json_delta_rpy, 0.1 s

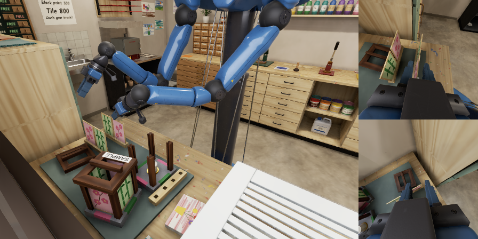R 607 -416 278, 60 -23 -77, -35 -94 0, 35. L 536 -272 177, 2 -77 -64, -100 1 -5, 28. Base. Camera 979 434 590, -69 -53 -49, -61 79 0

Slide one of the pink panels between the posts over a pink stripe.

{"left": {"position": {"x": -0.2, "y": -3.9, "z": -11.2}}}
